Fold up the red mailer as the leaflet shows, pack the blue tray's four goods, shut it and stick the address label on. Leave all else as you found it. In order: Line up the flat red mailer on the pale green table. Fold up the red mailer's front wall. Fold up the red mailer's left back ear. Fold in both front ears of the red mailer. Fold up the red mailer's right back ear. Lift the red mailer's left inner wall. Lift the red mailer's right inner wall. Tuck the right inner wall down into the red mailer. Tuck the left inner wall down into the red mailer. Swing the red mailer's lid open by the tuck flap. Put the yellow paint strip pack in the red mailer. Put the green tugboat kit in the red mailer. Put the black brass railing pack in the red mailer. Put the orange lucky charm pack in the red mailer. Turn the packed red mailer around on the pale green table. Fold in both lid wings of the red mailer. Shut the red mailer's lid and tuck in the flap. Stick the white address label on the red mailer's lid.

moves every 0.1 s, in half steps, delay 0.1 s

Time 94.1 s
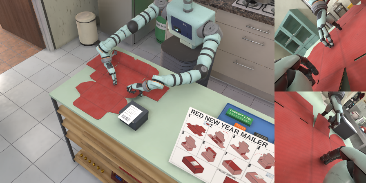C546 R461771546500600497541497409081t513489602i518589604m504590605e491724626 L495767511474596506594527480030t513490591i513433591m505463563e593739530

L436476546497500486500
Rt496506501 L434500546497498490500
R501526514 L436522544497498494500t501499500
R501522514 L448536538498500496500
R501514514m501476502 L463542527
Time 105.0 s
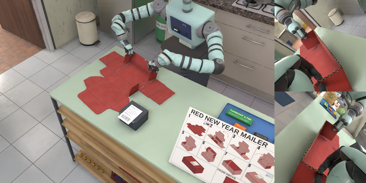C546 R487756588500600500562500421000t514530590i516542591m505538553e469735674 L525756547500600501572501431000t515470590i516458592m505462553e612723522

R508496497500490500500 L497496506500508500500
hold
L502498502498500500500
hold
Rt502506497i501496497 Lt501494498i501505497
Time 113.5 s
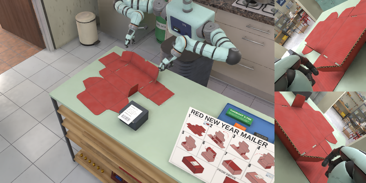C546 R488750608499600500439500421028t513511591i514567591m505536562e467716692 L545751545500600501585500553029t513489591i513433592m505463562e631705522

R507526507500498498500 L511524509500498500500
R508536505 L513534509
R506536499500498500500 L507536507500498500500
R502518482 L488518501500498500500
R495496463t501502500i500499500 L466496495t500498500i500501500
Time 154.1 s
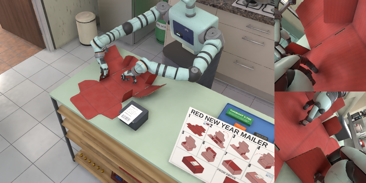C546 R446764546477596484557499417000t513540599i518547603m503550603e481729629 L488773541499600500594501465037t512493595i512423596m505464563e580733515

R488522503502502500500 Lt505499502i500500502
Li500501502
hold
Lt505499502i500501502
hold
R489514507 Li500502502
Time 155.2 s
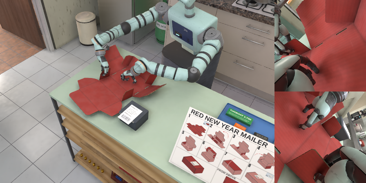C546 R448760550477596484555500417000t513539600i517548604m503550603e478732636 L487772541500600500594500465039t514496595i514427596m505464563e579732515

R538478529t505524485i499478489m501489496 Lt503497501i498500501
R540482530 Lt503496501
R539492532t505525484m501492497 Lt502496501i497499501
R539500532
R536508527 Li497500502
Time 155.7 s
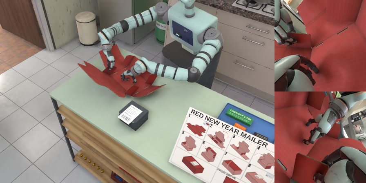C546 R457756557476596484555500417000t513538600i517547605m504548603e475735646 L487773541500600500594500465039t514496595i514426596m505464563e580733515

R528514521 Lt502496502
R517516512
R506516505
Lt502495501
hold
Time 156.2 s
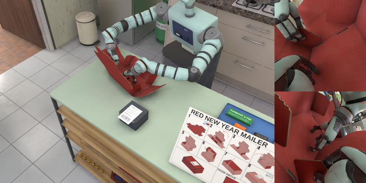C546 R462758560476596484556499417000t513539600i517548605m504547603e474737652 L488772542499600500594501465038t513496595i512426597m505464563e580733515

hold
R502512500t505525483i499477487m500494498 L501512494t502499505i498493507
R504514502 L501490494t504501508i499494509
R507516507 L500456496t504502507i499495508
R511518511 L500420498t499505504i500497503
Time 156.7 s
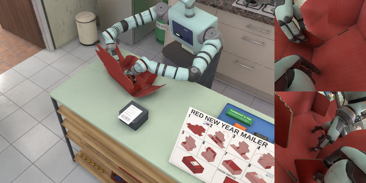C546 R462759560477596484556499417000t514539600i517548605m503547603e474738652 L488770541499600500594501465041t516496601i511420605m505464563e580732515

R511518513 L504396500500498500500t496505502i501500500
R509516513t503524485 L506396503504496500500t496505501i501500499
R505514509 L512416497516488501500t498503500i501499499
R504512504 L521440490528480504500i501498498
L531464487537472507500
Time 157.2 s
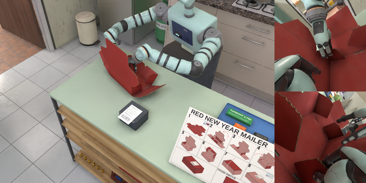C546 R464760562477596483556499417000t515539600i517548605m503548603e474739655 L489746541498600508596504472046t513502604i512422607m505464563e581719512

L538480483545466508500i500498498
L542488484551462509500e573522472
L541492486551462509500
Rt502525484m500495499 L541494486551464509500
L541498486551464509500
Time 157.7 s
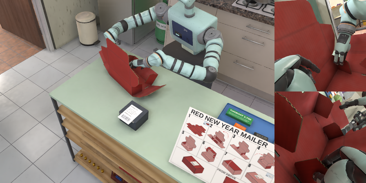C546 R465760562477596484556499417000t515539600i517548605m503547603e474739655 L499740538480586547598517511048t513502604i513419605m505464563e599722504

L541500488551466511500
L543504488551466511500
L545508488551466511500
L547510488553468513500
L545514490551470513500
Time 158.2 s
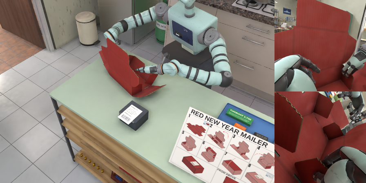C546 R465760562477596484556499417000t515539600i517549605m503548604e474739655 L511740534453553570586511550048t513502604i513419605m505464563e621729502

L541516492547474512500
L533512495535482511500
Rt501525483i499475486 L520508498523488508500
L508504499512494503500
L502502502504498500500
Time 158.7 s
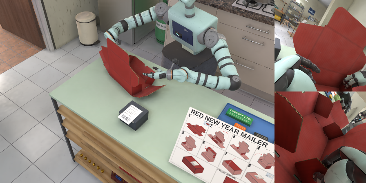C546 R465760562477596484556499417000t514540600i517549605m503548604e474739655 L519742532435523573575498567048t513502604i513419605m505464563e637739507

hold
hold
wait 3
Rt500524484m501495498 L500498504
hold
hold
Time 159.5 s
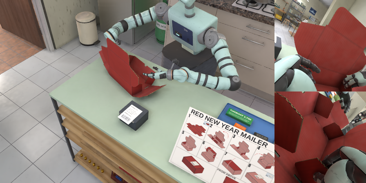C546 R465760562477596484556499417000t514540600i517549605m503548604e474739655 L519742533435523573574498567048t513502604i513419605m505464563e637741507

hold
L498514500
L500530498
L500540496500502500500
L500542496
L494530495
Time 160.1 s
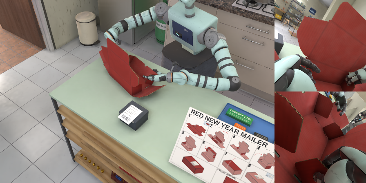C546 R465760562477596484556499417000t514540600i517549605m504548604e474739655 L519748532436522573575498566048t513502604i513419605m505464563e638742508

L489516493
L483506486
L477500484
L475500484t495499500
L476504482t494499500e473478488
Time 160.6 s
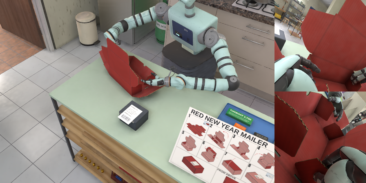C546 R465760563477596484556499417000t514540600i517549605m504548604e474739655 L515752528436522574575498566049t516503604i513419605m505464563e633738505

Rt500525483i499475486m500496499 L478506482e474492494
L477506484t493499500e478516502
L481506488t492498499e481526506
L489508493t491498499e487526507
L494506495e493518505
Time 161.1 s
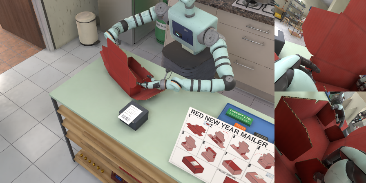C546 R465760563477596484556499417000t514540600i517549605m503548605e474739655 L510753524436522574575497566048t517502604i513419605m505464563e628739505

Lt489500499e496512504
Lt488500499
Lt487501499
Lt491500498i500501497
Lt495496494i500504494
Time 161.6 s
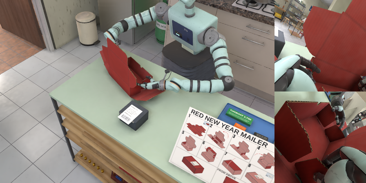C546 R465760563477596484556499417000t514540600i517549605m503548605e474739655 L509754523436523573575497566047t517501604i513420605m505464563e628740505

L500506502t496496495i500503496
Lt495493500i500506500m500500499
L500504502t495488499i500512499m500500497
Lt495485498i500515497
Rt499524484 Lt495488497m500500497
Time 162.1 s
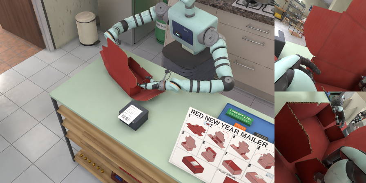C546 R465760563477596484556499417000t514540600i517549605m503548605e474739655 L509754523436523573575497566034t519493601i513430601m505463562e628740505

L498502502m500500497
Lt495498499i501500500
L498502502t495506491i499492495m500500504
L498502502t496514493i499488496
L498502502t495519498i499486501
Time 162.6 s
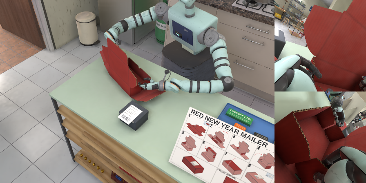C546 R465760563477596484556499417000t514540600i517549605m503548605e474739655 L509754523436523573575498566018t518481596i514438597m505464559e627741506

Lt493518501i499488504
Lt492513501
R500500500500500500500 L500498500t490508500i499493501
Lt490505500i499494501
L500504502t491504500i499495500
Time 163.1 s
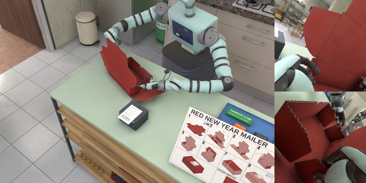C546 R464760563476596483555499417000t513539600i517549605m503548605e474739655 L508753522436523573575497566044t517501594i513425599m505463563e627741506

R502502500
Lt491502500i498496499
Lt491501501
Lt491500501
R504506500504498498500 L501512506t490499501
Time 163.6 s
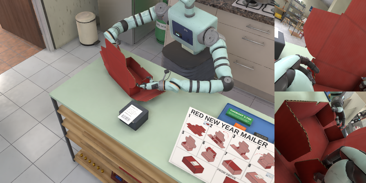C546 R464760563476596483555499417000t513539600i518549605m503548605e474739655 L508753522436523573575497566046t516502596i513423599m505463563e627741506

R506512503506498499500 L501520508t490498500i498498499
R506512503 L501520508t489498500
L502516504t487499499
Lt485501499
Lt483502499i497495500
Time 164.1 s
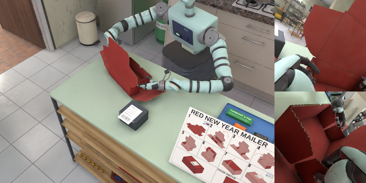C546 R465761563477596484556500417000t513539600i518549605m503548605e474739655 L508754523436522573575498566039t519496597i513426598m505463563e627742506

hold
Lt482503498i497494500
Rt500522487i499477488m501496499 Lt481504498
Rt499511495i500489496m500498500 Lt480504498
Rt500499500i501500500m499500500 Lt479505497i497493499
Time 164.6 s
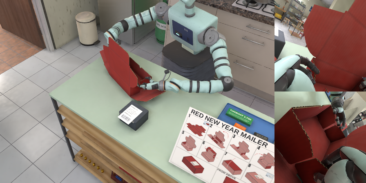C546 R465761563477596484556500417000t513539600i517549605m503548605e474739655 L508754523436522573575498566037t517494597i513426598m505463563e627742506

Ri500501500m500501500 Lt478505497
Rt500499500i500502500m500502500
Rt500499500i499502500m500503500 Lt478505496i497493499
Rt500497500i500503500m500504500 Lt478505496i497493499
Rt500485503i500509500m500509500 Lt477505496
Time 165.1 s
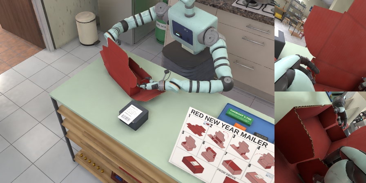C546 R465762563477596485556500417002t513536601i517552605m503551605e474740655 L508754523435522573575497567039t515495597i513425598m505463563e627741506

Rt500483503m500509500 Lt477506496
Rt500486503 Lt477507496i496494500
Lt477508495
Lt477508495
Rt500498500
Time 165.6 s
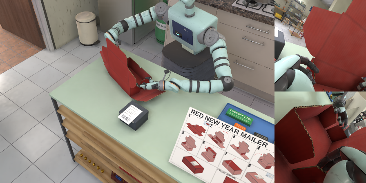C546 R465762563477596485556500417028t513520604i518560605m503560605e474739655 L508753523435522573575497567040t514496597i513423598m505463563e627741506

Rt500499500
Li496496499
R500498498
R500496498
Li496496499
R500496498 Li496497499
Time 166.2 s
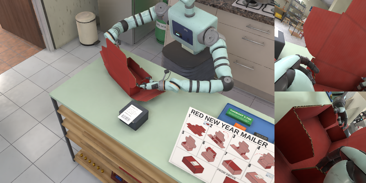C546 R465761563477596485556500417030t512518604i518561605m503561605e474739655 L508753523435522573575497567042t514497597i513423598m505463563e627741506

R502492498
R504486500t500499500i500501500m500501500
R508466505t500493500i500507500m500507500
R513442507t500498500i500504500m500505500
R511430517t500495500i500505500m500505500
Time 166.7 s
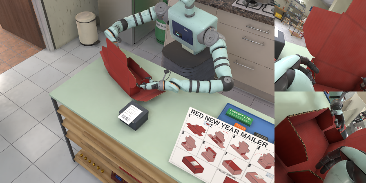C546 R466756564477596485556500417037t512515604i518564606m503564605e473737655 L508753523435522573575497567041t514498597i513424598m505463563e627741506

R501430530t500491500i500508500m500508500
R486440547t500486500i500513500m500513500 Li495497500
R466454561
R455468572500500496500 Li496498500
R451478578497500490500
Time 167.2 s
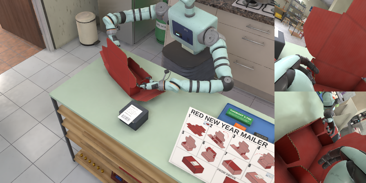C546 R463740577477596485556500417063t512502604i518578606m503578606e470727664 L508753523435522573575497567041t514498597i512424599m505463563e627741506

R452492584490502477500
R456506588485504465500
R458514587482506458500 Li497497499
R462518583480506456500
R470518568483504462500
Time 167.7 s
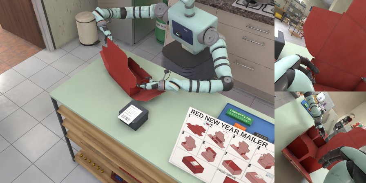C546 R452740600504596472550474417066t512500604i518578606m503579605e472729684 L508753523436522573575497567041t514498597i512425598m505463563e627741506

R480512544488504473500 L504520504498502502500
R490506521495502486500
R497502506
hold
hold
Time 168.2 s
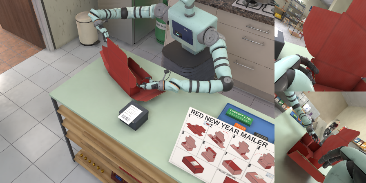C546 R448742609519591464542459419066t512500604i518578606m503579605e475733692 L508753523436522573575498566041t514498597i512425598m505463563e627742506

hold
hold
Li498496500
R504498496
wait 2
R500516498496500498500
R500536500494500495500
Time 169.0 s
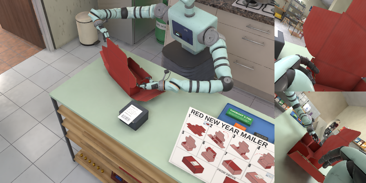C546 R449742609519591464542460419066t512500604i518578606m503579605e475733692 L508753523436522573575497566041t514498597i513424598m505463563e627742506

R500554500491500493500
R502560496488500495500
R511538485492500497500
R521508470498500498500
R528484460 Li497497499
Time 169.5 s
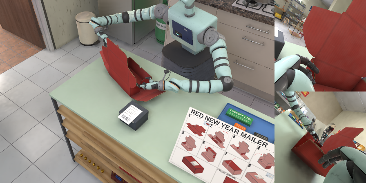C546 R449754608523587457540451423066t512500604i518578606m503579605e478743692 L508753523436522573575497566041t514498597i513424598m505463563e627742506

R532472457
R537470449504500502500
R542470439506498503500
R544470436506498503500
R544472436504498502500m501500500
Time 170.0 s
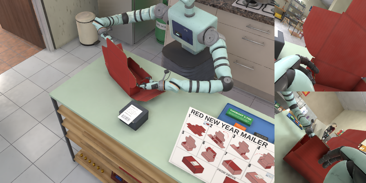C546 R458748595523589459541453422066t512500604i518578606m503579605e476742686 L508753523436522573575497566041t514498597i513424598m505463563e627742506

R546480436502498502500 Li496497500
R546488436
R546502436498498498500
R544516438496498498500
R539532443500498502500
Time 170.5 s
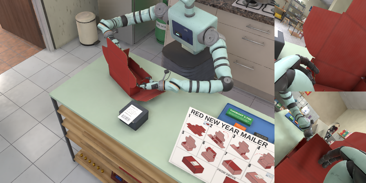C546 R471745578523589461543455422065t512500604i518578606m504579605e474741674 L508753523436522573575498566041t514498597i512425598m505463563e627742506

R534542453508498505500t500503501i500500499m500497500
R521550468517496510500t501506501i500499500m500499500
R510550481523492514500t501515500i500492500m500496500 Li497497500
R501538490521492514500t501524498i500486500m500493500 Lt477506495
R498524496517492512500t501515499i500490500m500495500
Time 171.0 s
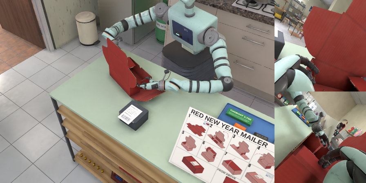C546 R477756568518594471549466420057t513507605i518575605m504577605e475744664 L508753523436522573575498566041t514498597i512425598m505463563e627742506

R498512498t499489500i500505500m500502500
Rt499484500i500508500
Rt499484499i500508499
Rt500495499i500504499 Li497496499
Rt500501500i500501500m499500500
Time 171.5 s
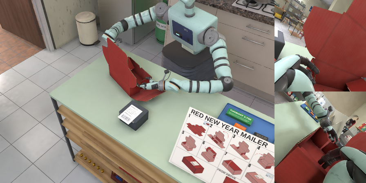C546 R477760568514597479553475419062t513502605i518577605m504576605e474742661 L508753523436522573575497566041t514498597i512425599m505463563e627742506

R500500498502500500500t500503500i500496500 Lt476506495
R500504500508498505500t500506500i500493500
R496508502513498509500i500494500
R494512503521496514500t500505500i500500501
R491514505524496518500t500505500
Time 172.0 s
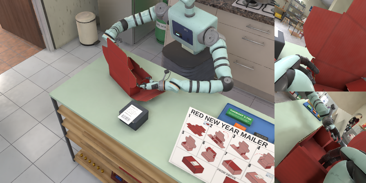C546 R476761568510599486555483418057t513506604i518575605m503576605e473739659 L508753523436522573575497566041t514497597i512425598m505463563e627742506

R492512503521496514500t500505500
R494512501513498507500t500504500i500501500
R498510500t500504500i500501499 Lt476506495
R500508500t500504500i500501500 Li498496500
R500508500498500500500i500501500
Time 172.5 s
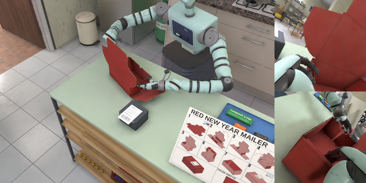C546 R475764570502600499558498419052t513512604i518578605m503577605e473736657 L508753523436522573575497566041t514497597i512425598m505463563e627742506

R498508500t500503500
R498506500t500503500 Lt475506495
R500506500500500500500t500503500 Li498495499
R500508500498500498500
R500508500t500502500
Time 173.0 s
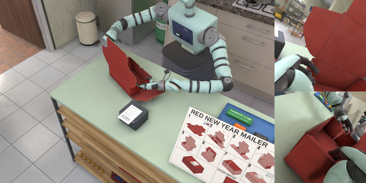C546 R474766570502600498558497419049t513516604i518578605m503577605e473737657 L508754523436522573575497566041t514498597i513425598m505463563e627742506

R500506500t500502500 Lt475506495
R498506500498500498500t500502500m501499500 Lt476507495i497495500
R498506500496500498500t500502500
R500504500496500498500t500502500 Lt477507495
R498504500496500496500t500502500m500499500
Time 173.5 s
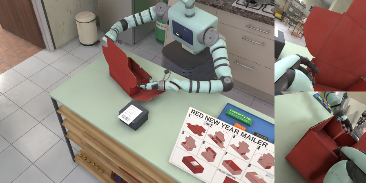C546 R474768570504600495558493419046t513519605i518578605m504577605e474739658 L508754523436522573575497566041t514498597i513425598m505463563e627742506

R498504500496500496500t499502500
R500504500496500498500t499502500
R500504502496500498500t500502500
R498504502502500500500t500502500
R498504500508500505500t500502500
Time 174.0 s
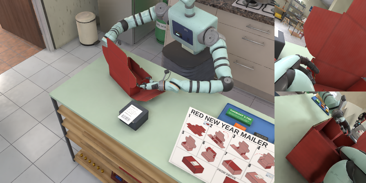C546 R474768570507599491558488419044t513521604i518579605m503577605e474741660 L508754523436522573575497566041t514498597i513424598m505463563e627742506

R500504500509500507500t500502500m500499501
R500504500513500509500t500502500 L501518506i497496499
R500502498515500511500t500502500m500499500 Lt476507495
R500500498513500509500t500502500m500499500
R500500498513500509500m500500499 Lt476507495
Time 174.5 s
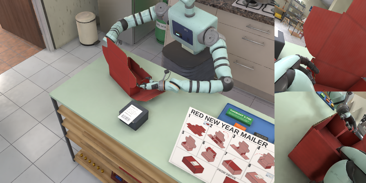C546 R474769571500600501558501419041t513524604i518579605m503578605e473738657 L508754523436522573575497566041t514498597i513425598m505463563e627742506

R500500498515500511500t500499500m500500501
R500500498513500509500t500506497i500493500m500496500
R500498498508500505500t502521492i499482500m500490500
R500498498504500502500t504529486i499476499m500486499
Rt503522489
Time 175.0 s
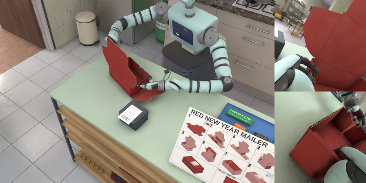C546 R474769571492599512558514420028t513533602i518573606m503574605e473733653 L508753523436522573575497566042t514498597i513425598m505463563e627742506

R500500500t503523488i500478497m500488498 Lt476507495i497495500
Rt503525487i500479496m500490498
Rt504527486i499479495m500490498 Lt475506495
Rt503522489i499485497m500494499 Lt475506494
R505498494496500498500t501506497i500501500m500501500
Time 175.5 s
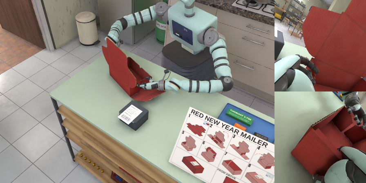C546 R473769572492599512558515420007t514539600i518558604m503562604e473733653 L508753523436522573575498566043t514499597i513424598m505463563e627742506

R505498494491500493500t500497500i501508501m500507501 Lt476506494i497496499
R503498494487500489500t500496500i501509501m500507501 Lt476505494
R500500496483500488500t499491503i500499501m500500502 Lt477505495
R500500500485500489500t499492502i500495500m500497501
R498500502487500489500m500496501 Li497496500
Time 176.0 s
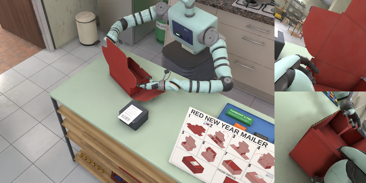C546 R474769571498600503558504419019t513533602i518564606m503565605e473736656 L508753523436522573575498566042t513498597i513424598m505463563e627742506

R498500502487500491500t500496501i500494500m500495500 Lt476507495i497497500
R498502502489500493500t500497501i500495500m500495500 Lt476507495
R496502504489500491500i500495500m500495500
R495502506489500491500i500494500m500495500 Lt476506494
R493504505494500495500i500494500m500495500
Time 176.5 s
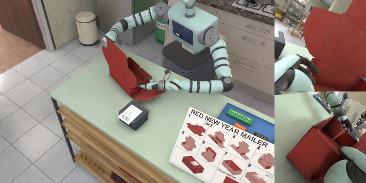C546 R474768570506600493558491419018t512525605i518554605m503558605e474740659 L508753522436522573575498566042t514498597i513424598m505463563e627742506

R496506504502500500500i500494500m500495500
R498506502508500505500i500494500m500495500
R496506502511500509500i500499500m500495500 Li497497499
R498506502513500509500i500499499m500495500 Lt476507494
R500504500513500509500t501507498i499491497m500498499
